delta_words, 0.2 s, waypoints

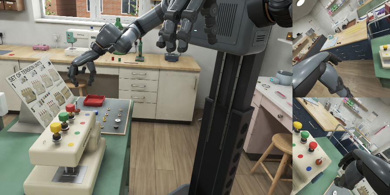R -236 315 841, -3 100 -1, -96 -3 -29, 34, tips 17 21 124, 26 72 125, 6 72 125, -13 40 67. L 83 56 393, 0 100 0, 78 0 62, 96, tips 17 13 122, 29 -106 123, 6 -107 125, -18 -107 121. Camera 597, 2 40 92, 100 -6 0

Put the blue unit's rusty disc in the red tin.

R left 5 up 6 near 51 tipaway 0t500500500i500500500m500500500r500500500 L right 0 tipaway 0
